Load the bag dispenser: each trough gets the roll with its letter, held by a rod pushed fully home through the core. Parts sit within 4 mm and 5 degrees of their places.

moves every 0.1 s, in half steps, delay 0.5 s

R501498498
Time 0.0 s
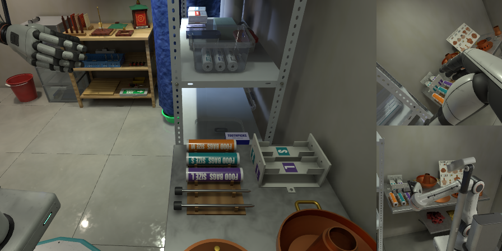C536 R411561448584534541546495411136t521485675i530648677m506649678r482650673l460647646e348533348

hold
Ri501500500m501500500r500485502l500497502
R501500496i503500500m502500500r501441491l502469509
Ri503500500m503500500r502417458l509424494
Rr503431425l510415454
Rr502470435l506447436
Rr501495467l501487452
Rr501500492l500501479
Rr501500497l501501493
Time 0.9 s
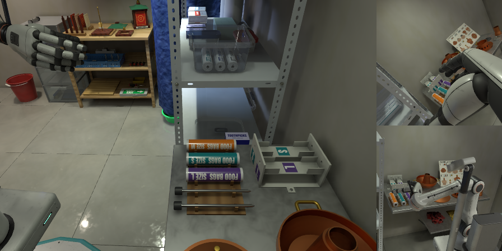C536 R411561448584534541546495411136t521485675i532648677m507649678r483606670l462625654e348533348

B504504499
Rr500500499l501501498 B513513498
Ri501500500 B524524496
B533531494
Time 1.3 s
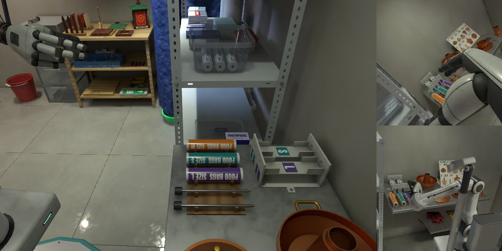C536 R411561448584534541546495411136t521484675i533648677m509649678r485557596l469555591e348533348

B535533494
B530529495
B520520496
B509509498
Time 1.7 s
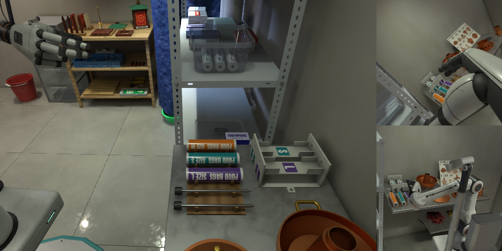C536 R415561450585534541545495411136t521484675i533648677m509649678r486557594l470555586e351533349

hold
hold
hold
hold
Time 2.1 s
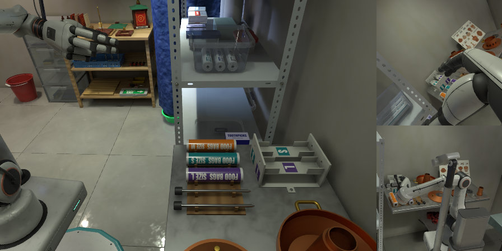C536 R433561461585534539544495410136t521484675i534648677m509649678r486557594l470556585e366533361

hold
hold
hold
R506500491496496501500t500505501i500492501m500494500
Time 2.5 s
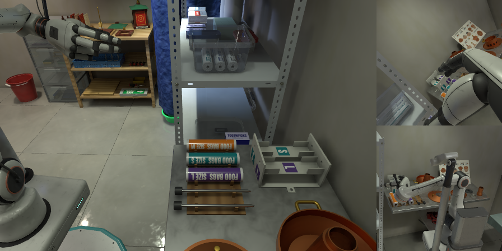C536 R434561461585534539543495410136t521484675i534648677m509649678r486557594l470556585e369533362

R516500485487492501500t500511501i500486501m500489500
R524500477482488500500t500511501i500487500m500488500
R531500473477486501500t500512500i500489500m500488500
R536502470473484502500t500512500i500488500m500488500
R539504466468482503500t500512500i500487500m500488500
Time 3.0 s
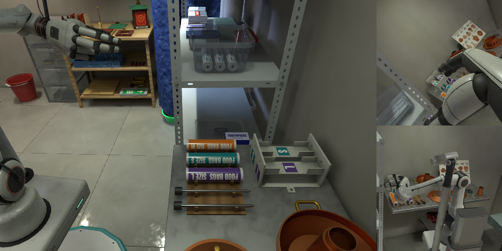C536 R434561462585534539543495410136t521484675i534648677m509649678r486557594l470556585e369533363

R540506464469482501500t500513500i500488500m500488500
R540508464469484501500t500512500i500488500m500488500
R542510465469484501500t500511500i500488500m500488500
R542512465469484501500t500510500i500488500m500488500
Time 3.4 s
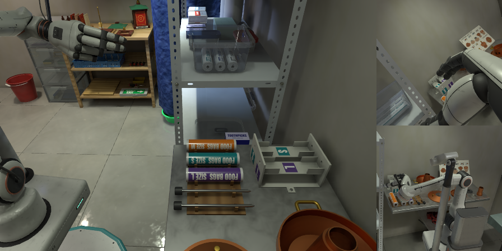C536 R439562458582540541551483415115t522497677i534632678m509635678r486557594l470556585e369534355

R540514464469486501500t500510500i500495500m500489500
R542514465467486500500t500509500i500496500m500495500
R542516465467486500500t500502500m500496500
R542516465467486500500t500503500
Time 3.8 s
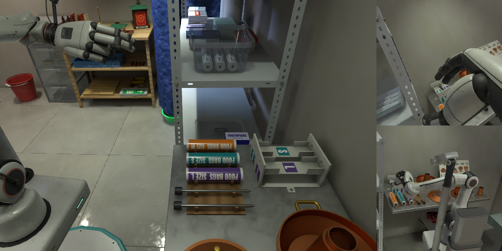C536 R447564451576550541562465429082t522514677i534616678m509619678r486557594l470556585e368535343

R542518465467486500500t500501500i500498500r500500499l500500499
R544520465467488500500t500507499i499496499m500496499r500501497l500500497
R544522465467488500500t500501500i499500500m500499500r499500500l500500499
R541522467469486499500i500502500m500501500r500500501l500500501
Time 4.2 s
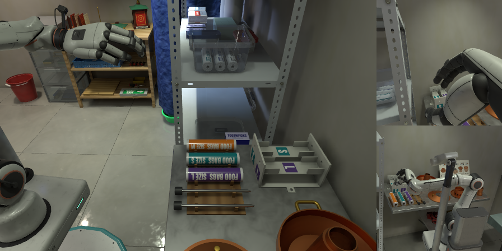C536 R457568444571561536569450448058t522526677i534605678m509606678r486557594l470556585e363537334

R542524465469486501500
R542526465467486500500
R541526467469486501500
R541528467469486501500
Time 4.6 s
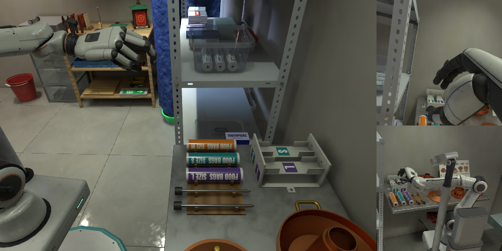C536 R466573436567569527574440470052t522529676i534602678m509603678r486557593l470556584e356539330

R543530467469484501500
R543532467469482501500
R541532467469482501500
R539534466471482501500
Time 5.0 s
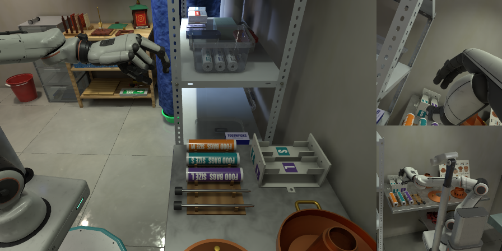C536 R475579429564575516577436494053t521529677i533604678m509604678r486557594l469556585e349540332

R536532470473482500500
R534530471475484500500
R526524478482488500500
R518514484490490500500
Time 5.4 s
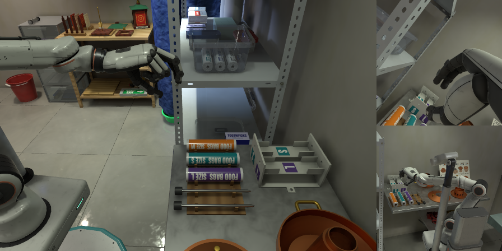C536 R484586422561579505577439519053t521529677i534604678m509604678r486557594l469556585e345540338

R508506492
R501500496498500500500
hold
hold
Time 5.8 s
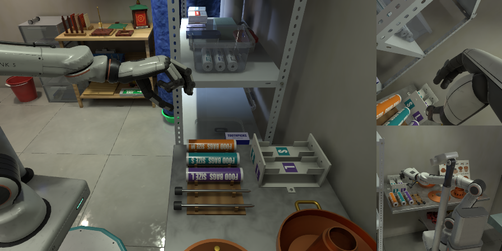C536 R492593415561579496573446542053t521529677i534604678m509604678r486557594l469556585e345538345

R500498498
hold
R501498496
hold
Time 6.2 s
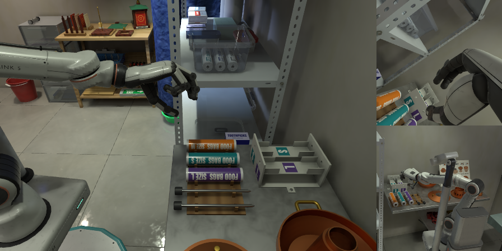C536 R495596413561579494571449548053t521529677i534604678m509604678r486557594l469556585e346537347

hold
hold
hold
R502502499498498500500
R507510498496494501500
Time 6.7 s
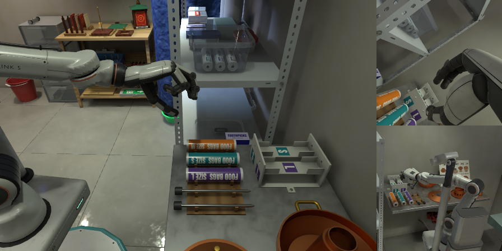C536 R495595413561579494571449548053t521529677i534604678m509604678r486557594l469556585e346537347

R513516497491492502500
R519522497487488501500
R524530496485484502500
R529536493485482502500
R531538489484478500500
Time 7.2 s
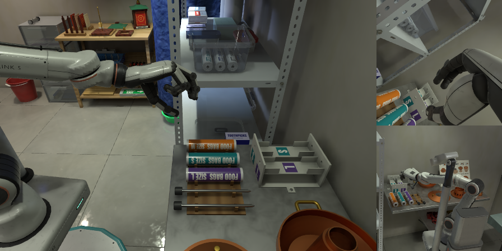C536 R496596413561579494571449549053t521529677i534604678m509604678r486557594l469556585e346537347

R532544485482476500500
R533544483484474500500
R534548480484472498500
R533550473484472498500
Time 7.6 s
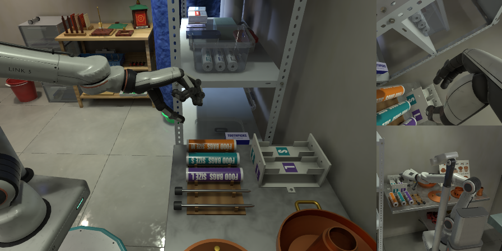C536 R500602412560579492566456561053t521529677i534604678m509604678r486557594l469556585e350536351

R532550471486472497500
R530546468489470495500
R527544467490472491500
R523542466492474492500
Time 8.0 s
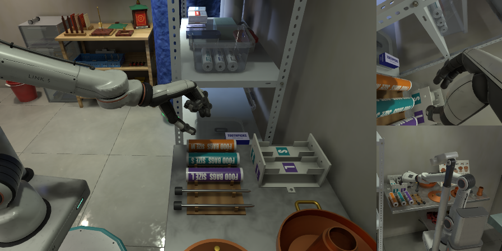C536 R508612409562578493553466578053t521529677i534604678m509604678r486557594l469556585e360534357

R519538466494476490500
R515534465496478491500
R511528466496480491500
R510524469498484491500
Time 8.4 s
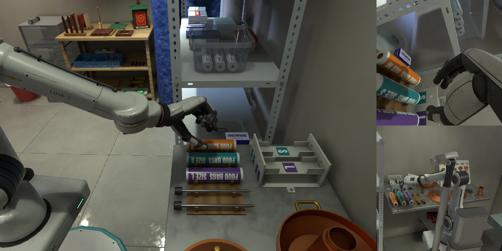C536 R515623403565576499532474591053t521529677i534604678m509604678r486557594l469556585e373534360

R506520475498488491500
R503516478498490493500
R501508486499492496500
R500504492
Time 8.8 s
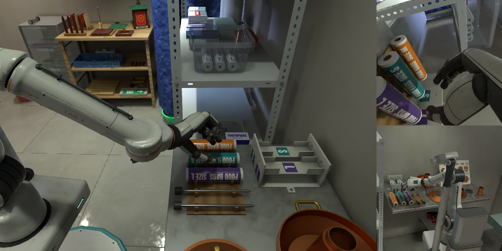C536 R520631397570571508513477596053t521529677i534604678m509604678r486557594l469556585e385535360

R499500496500500498500
hold
R498498500
hold
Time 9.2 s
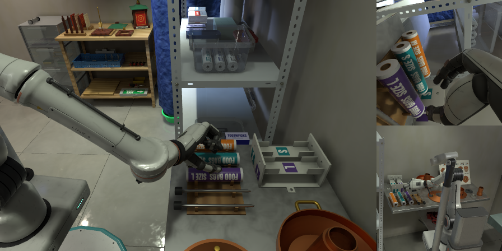C536 R521635392573567514502477597053t521529677i534604678m509604678r486557594l469556585e392537358

hold
hold
hold
R496498499
hold
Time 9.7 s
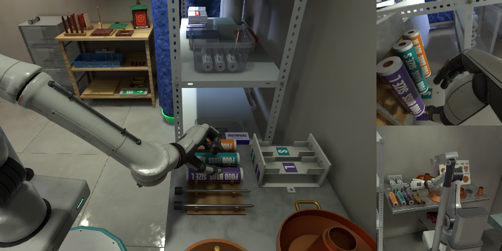C536 R521636391574566514501477597053t521529677i534604678m509604678r486557594l469556585e394537357

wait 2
R500514498
R501532496
R503548497499500498500
R502552499
R500552502
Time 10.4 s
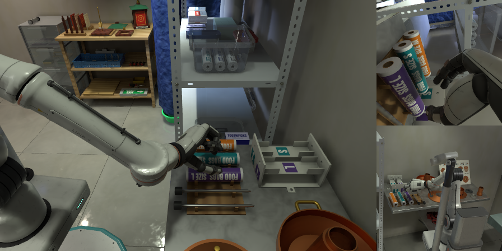C536 R521635391574566514501477597053t521529677i534604678m509604678r486557594l469556585e393537357

R499544506
R498536508
R498530508
R497518503
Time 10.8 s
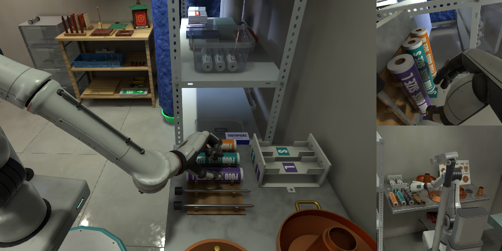C536 R522643391574565514501478597053t521529677i534604678m509604678r486557594l469556585e398538357

hold
hold
Rt500503500i501499500m500497500
Rt500508500i500493500m500492500
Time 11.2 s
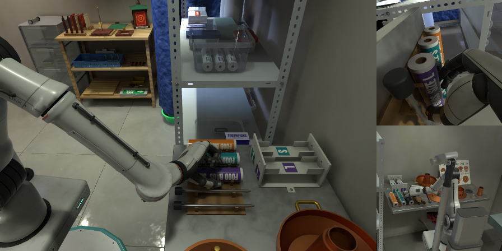C536 R522653392575565514501478598053t521529677i534604678m509604678r486557594l469556585e405541356

Rt500502500i500497500m500497500
Rt501505499i500498500m500498499r500500499l501500499
Rt501512497i499496499m500497498r500500496l501500496
R498498500t502520495i499492498m500492497
Rr500500496l501501496
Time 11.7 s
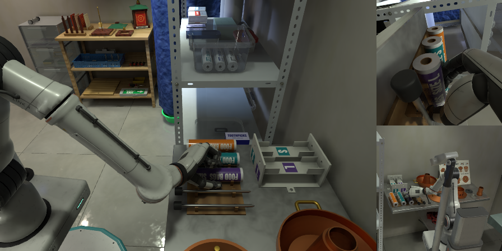C536 R522655393574565514501478598050t521531677i534602678m509602678r486557594l469556585e406542356

Ri499491498m500492498r500500496l501501496
Rr500500496
Rr500501496l500501497
Rr499501496l500501497
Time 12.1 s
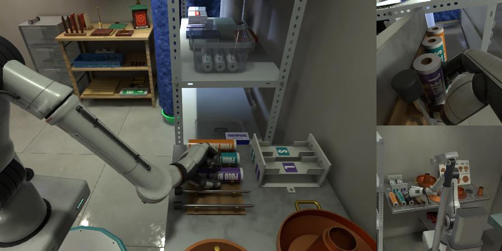C536 R522655393575565514501478598042t521536676i533599678m509599677r486557591l470556582e406542356

R498494500
R498480500t501518496r499501496l500501497
R498462500
R498440500r500502498l500501497
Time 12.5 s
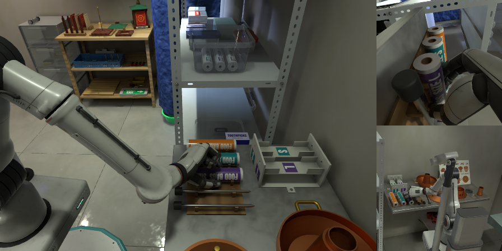C536 R522655393575565514501478598041t521536676i533598678m509598677r486557586l470557578e407542356

R498424500
R500408500r500502499
R502402499
R523404499498500500500
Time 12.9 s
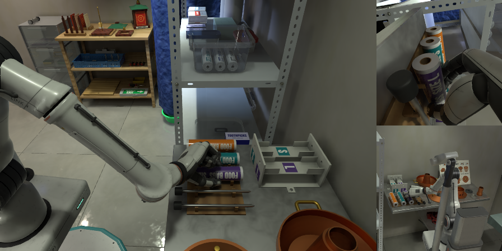C536 R522652393575565514501478598041t521536676i533598678m509598677r486558582l469559574e405541356

R545420501
R574450502496500501500
R590482502494500501500
R600498502494500499500
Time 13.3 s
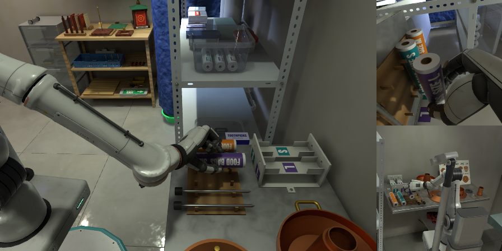C536 R522635393575565514501478598041t521536676i533599678m509598677r486560580l469559572e395537357

R600502502495500497500
R598504502493500496500
R598504502492502498500
R600504502494502499500
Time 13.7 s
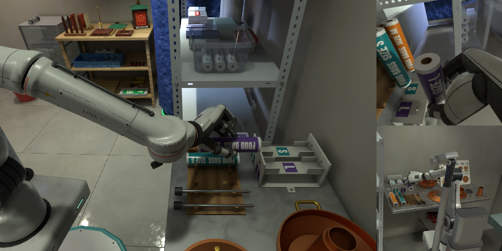C536 R535621393574566512501481598041t521536676i533599678m509598677r486560580l469559572e395537358

R598504504495500497500
R588504503495500497500
R578500503495500497500
R560500500
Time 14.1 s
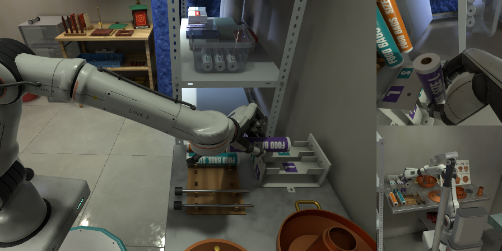C536 R557623394574567508501487599041t521536676i533599678m509598677r486560580l469559572e413545358

R539500499499500496500
R519498498499500496500
hold
hold
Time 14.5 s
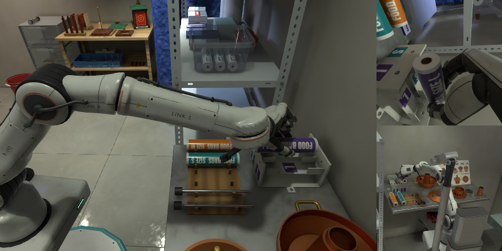C536 R578624394573568504502492600041t521536676i533599678m509598677r486560580l469559572e430558359

hold
R497514495
R496530493
R495544495500498500500
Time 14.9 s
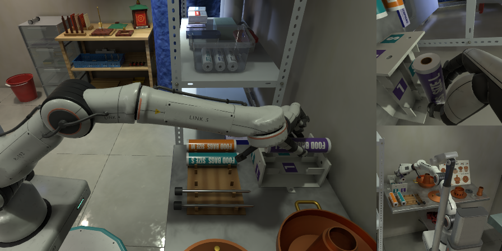C536 R586624394574567503501494600041t521536676i533599678m509598677r486560580l469559572e438567359

R497548497
R499550498
R499544498
R496534499
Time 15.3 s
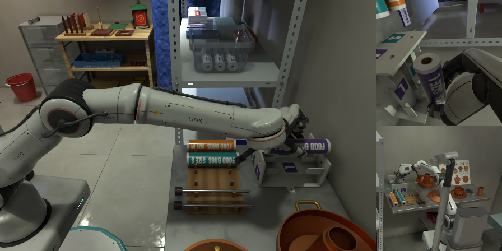C536 R586627394574567503501493600041t521536676i533599678m509598677r486560580l469559572e438566359

R496524499t500513498i500493499m500494499
R496512499t500504500i500498500m500498500
Rt500499500i500501500m500501500
R496500499500500502500
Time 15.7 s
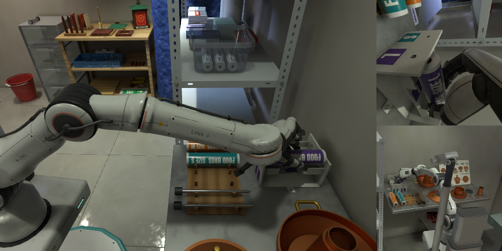C536 R586638394574567504500493600041t521536676i533599678m509598677r486560580l469559572e440569359

Rt500499500i500502500m500502500
Rt500498500i500502500m500502500
R499498498t500497500i500503500m500503500
Ri500501500
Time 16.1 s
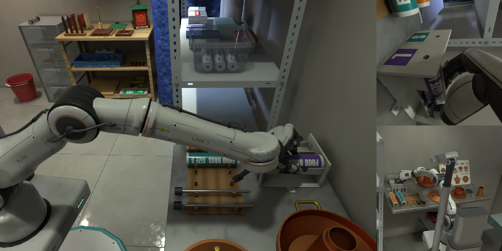C536 R585642394575566504500493600042t521535677i534599678m509599678r486560580l469559572e441570359

Rt500498500i500501500r500498503l500499502
Rt501498500r500499505l501497508
Ri500501500m500501500r500499505l500499506
Rr500498509l500499503
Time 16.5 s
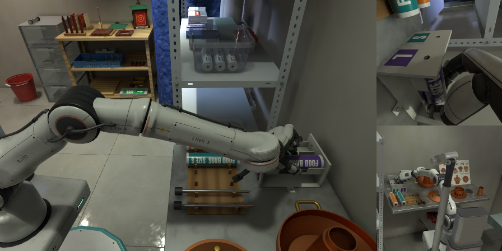C536 R585643394574567504500494600047t521533676i534601678m509601677r486560580l469559572e441570359

Rt500499500l501498504
Rr500499507l502498504
Rr500500503l501499505
R498494500
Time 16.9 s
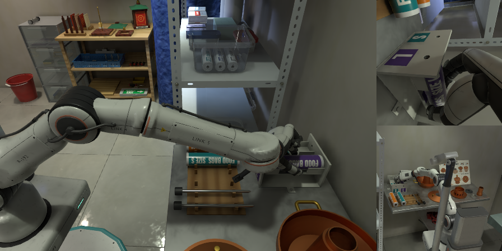C536 R585643393574567504500494600051t521530676i534603678m509603677r486559584l469557577e441570359

R499478498
R499460498
R497440495
R490430498
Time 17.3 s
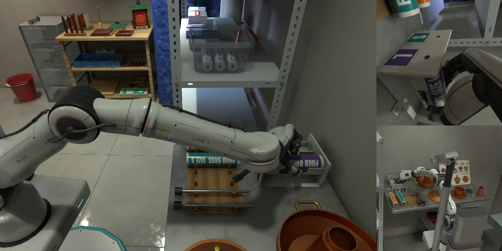C536 R585643393574567504500494600053t522529676i534603678m509604677r486557593l470555582e441570359

R464438505504500499500
R431456514508500500500
R409476517510502500500
R398492520510502500500
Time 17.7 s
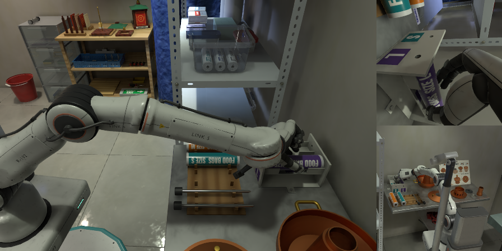C536 R585637393574567504501494600053t522529676i534603678m509604677r486557593l470555584e441569359

R394502521512500501500
R394504521512500501500
R394510521512500501500
R396518522510500500500
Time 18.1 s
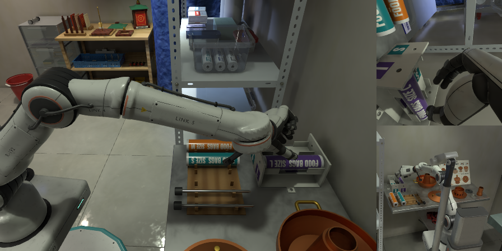C536 R578626395574567506501491600053t522529676i534603678m509604677r486557593l470555584e432560359

R400532521510498502500
R404544520510498502500
R418552517510500502500
R431554514508500502500
